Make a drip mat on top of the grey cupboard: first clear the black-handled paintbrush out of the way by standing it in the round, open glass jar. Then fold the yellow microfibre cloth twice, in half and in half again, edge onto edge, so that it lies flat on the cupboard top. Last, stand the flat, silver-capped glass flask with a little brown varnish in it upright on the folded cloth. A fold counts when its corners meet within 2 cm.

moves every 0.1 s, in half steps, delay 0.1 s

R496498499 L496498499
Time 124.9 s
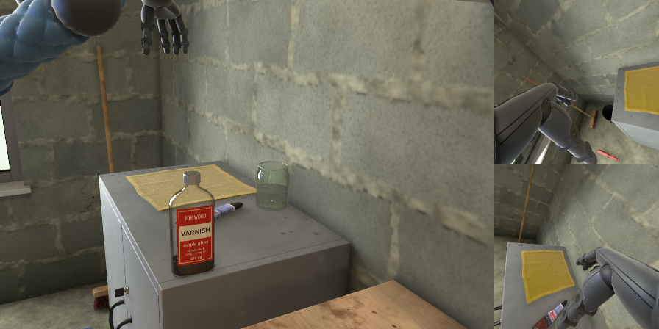C518 R449513503500600500530500595096t517487622i529606624m506607625r482607621e443495407 L361513556500600500470500404096t517513622i529394623m506393625r482393621e278489537

R501504498500496500500t500506502i499494501m500494500r501494500
R506516500500492500500t500511502i499489501m500488500r501488500
R516536502500486500500t500512501i499489501m500488500r501488500
R525554503501478498500t500511500i499488500m500488500r501489500
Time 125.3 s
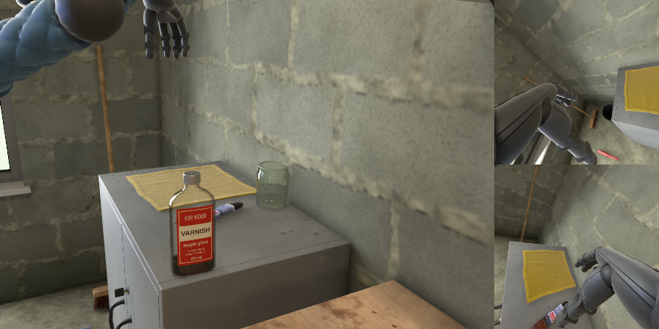C518 R450516503500600500526500597086t517495624i528597625m506599625r483598621e444497408 L361513556500600500470500404096t517513622i529394623m506393625r482393621e278489537

R532568505501472498500t500510500i499488500m500488500r501488500
R536578507500470500500t500511500i499489500m500488500r501488500e527586520
R536584507500468500500t500513500i499489500m500488500r501488500e516566510
R536584507501466498500i500495500m500495500r500495500e507536505
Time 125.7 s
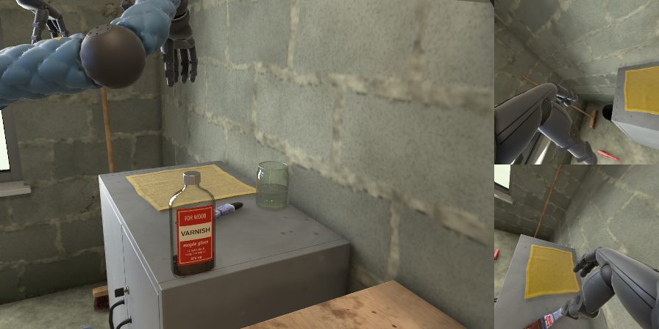C518 R457530504500600500508500600062t517506624i527584625m506586625r484585621e450514411 L361513556500600500470500405096t517513622i529394623m506393625r482393621e278489537

R539584504501466498500t500503500i500495500m500495500r500495500e505522508
R541588504501466498500t500502500
R540588506501464498500i500497500m500498500
R540590508499464497500t500508499i500494499m500497499
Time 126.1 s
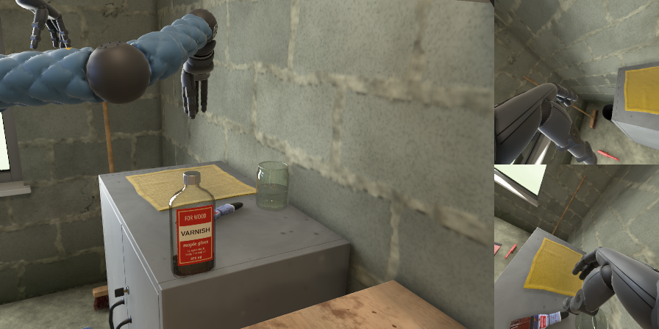C518 R467552507500600501479499598046t517515624i526577625m506578625r485577621e451520412 L361513556500600500470500404096t517513622i529394623m506393625r482393621e278489537

R540588508499466497500t500501500i500499500m500499500
R540586506501466498500i500502500
R540586506501466498500
R540586508501466498500t500499500
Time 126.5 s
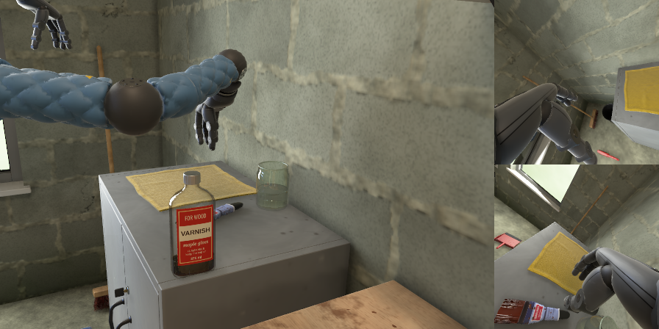C518 R477572509500600501454499589043t517517624i526576625m506577625r485577621e453534422 L361513556500600500470500405096t517513622i529394623m506393625r482393621e278489537

R538582507499466497500
R536578507499466497500
R530566506501472498500
R520548503501480498500
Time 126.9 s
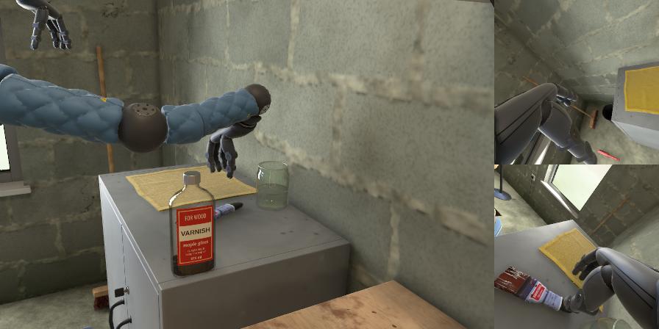C518 R485588510500600501436499576044t517517624i526577625m506577625r485577621e452546439 L361513556500600500470500405096t517513622i529394623m506393625r482393621e278489537

R513528500499486497500
R506514500499492497500
R501506498
hold
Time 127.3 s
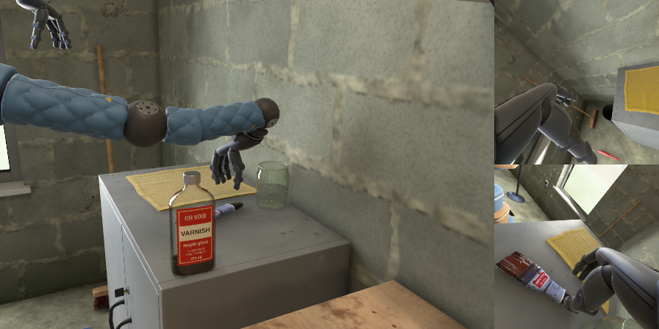C518 R489597511500600501427500568044t517517624i526577625m506577625r485577621e449547451 L361513556500600500470500404096t517513622i529394623m506393625r482393621e278489537

hold
hold
hold
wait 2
R493494495
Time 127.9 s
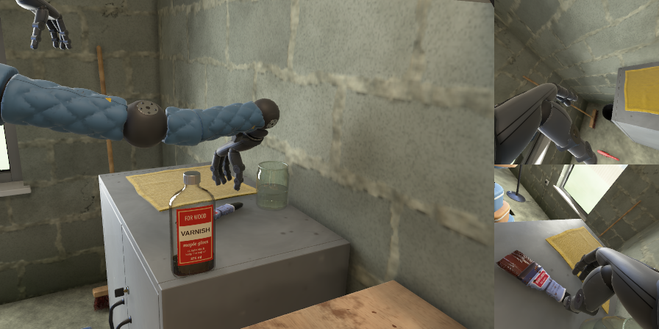C518 R489597511501600501427500568044t517517624i526577625m506577625r485577621e449547451 L361513556500600500470500404096t517513622i529394623m506393625r482393621e278489537

R493492495
hold
R494496498500498500500
hold
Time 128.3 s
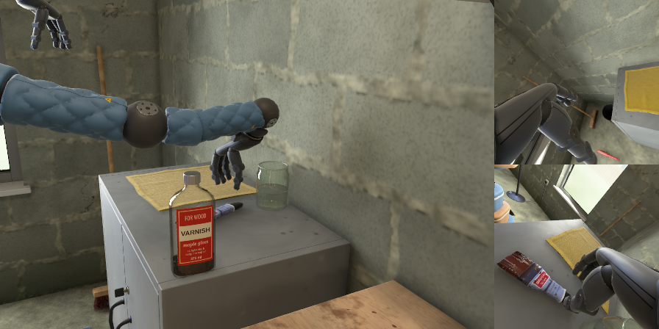C518 R489596511501600501427500568044t517517624i526577625m506577625r485577621e450547450 L361513556500600500470500404096t517513622i529394623m506393625r482393621e278489537

hold
R494516500
R493538502
R492554504
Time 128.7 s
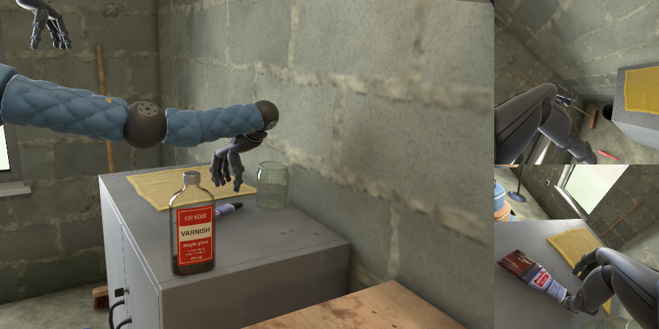C518 R489598511501600501426500568044t517517624i526577625m506577625r485577621e449548451 L361513556500600500470500404096t517513622i529394623m506393625r482393621e278489537

R492558504
R493552502
R494540500
R494530500
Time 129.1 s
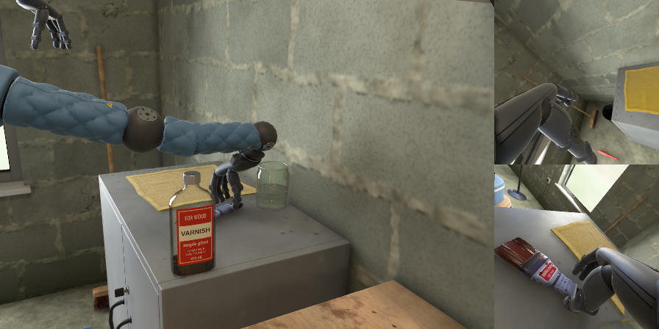C518 R488612512500600501427500568044t517517624i526577625m506577625r485577621e447551457 L361513556500600500470500404096t517513622i529394623m506393625r482393621e278489537

R494524498
R494512498
Rt499500500e497504508
R495512496500500500500
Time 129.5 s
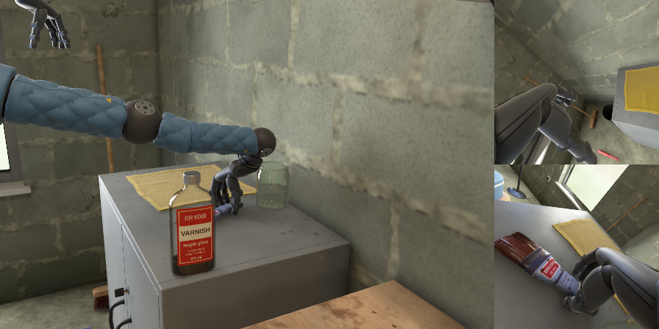C518 R488615513501600501427500568045t518515624i526576624m506576625r485577621e445549464 L360513556500600500470500404096t517513622i529394623m506393625r482393621e278489537

R496512494m500501500
Rt498501500 L499496497
hold
Rt499503500i500498500m500497500r500497500
R495504496t499505500i500495500m500495500r500495500
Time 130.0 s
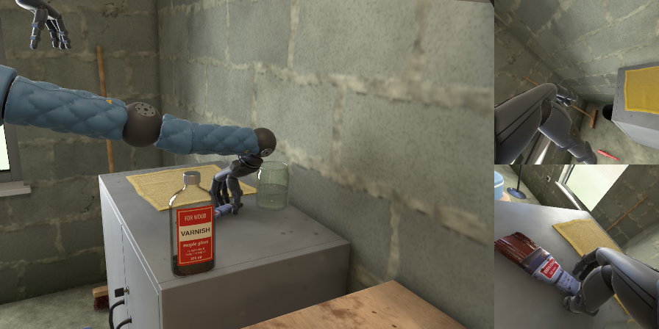C518 R488615513501600501427500568045t518516623i526577624m506577625r485577621e445550462 L361513556500600500470500404096t517513622i529394623m506393625r482393621e278489537

R493498495r500495500
R496496494m500495500r500495500
Rt500505500i500496500m500495500r500495500
Rt500504500i500496500m500495500r500495500
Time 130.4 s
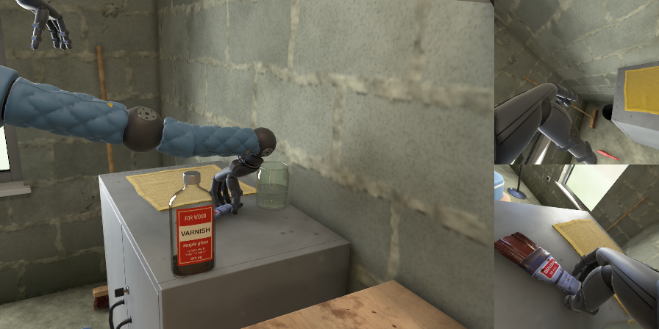C518 R488615513501600501427500568037t517519623i526573625m506572625r485572621e446551459 L361513556500600500470500405096t517513622i529394623m506393625r482393621e278489537

R492496497t500504500i500496500m500495500r500495500
Rt500505500i500496500m500495500r500494500
Rt500502500i500496500m500498500r500494500
Rt501500500i500496500m500501500r501494500
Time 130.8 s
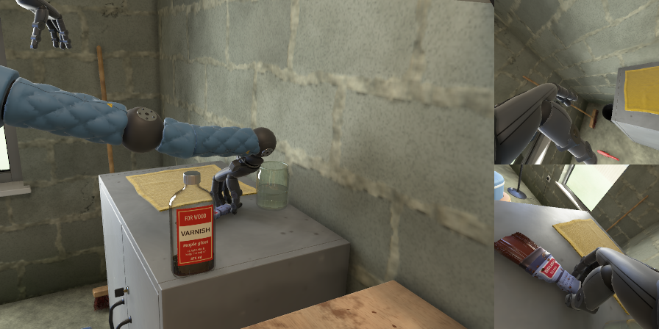C518 R488615513501600501427500568030t516521624i525568625m506566625r486565621e446552459 L361513556500600500470500405096t517513622i529394623m506393625r482393621e278489537

Ri500498500r501494500
Rt501514497i500495498m500495498r500498499
R495494496t502526493i499490497m500492497r500501500
R496480501502502494500t503535489i499485495m500490497
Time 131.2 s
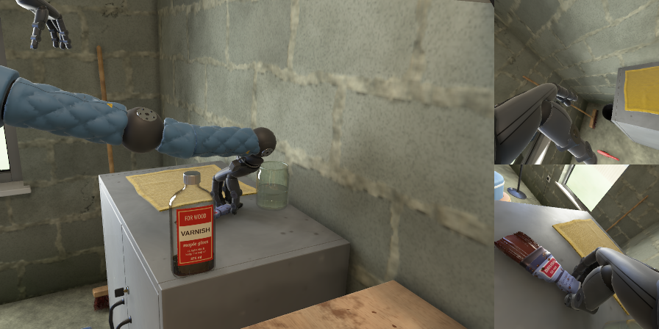C518 R488615513501600501427500568029t517521624i525566624m506566625r486560621e446552459 L361513556500600500470500405096t517513622i529394623m506393625r482393621e278489537

R496460505504506489500t503532489i499484495r500497499
R496440505506508483500i499483494m500489496r501493498
R497426509510510478500
R498420512511510474500
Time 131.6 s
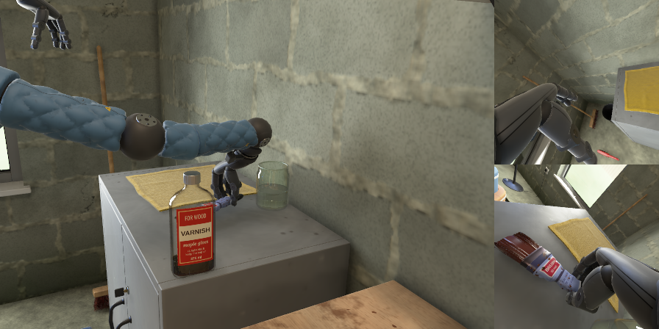C518 R489608514509600503429504571025t517525623i525567624m506566625r486562622e449553447 L361513556500600500470500405096t517513622i529394623m506393625r482393621e278489537

R502420511510512472500r500496498
R505422510511512470500
R505426508512512468500
R507428509512514468500
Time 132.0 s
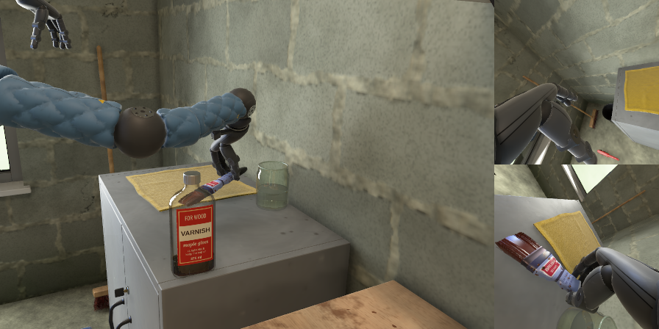C518 R490591517530595509438513577025t517524623i525567624m506565625r486561621e452547433 L361513556500600500470500404096t517513622i529394623m506393625r482393621e278489537

R509430512512514468500
R510430512513512471500
R512432513511512470500
R512436513512512468500
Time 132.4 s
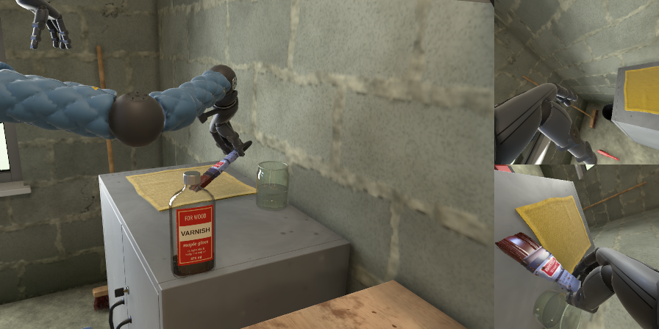C518 R494576520553584513450519584025t517524623i525567624m506565625r486561621e453539426 L361513556500600500470500404096t517513622i529394623m506393625r482393621e278489537

R512440515512514468500
R514444514512514468500
R514444516512512468500
R514448516512512468500
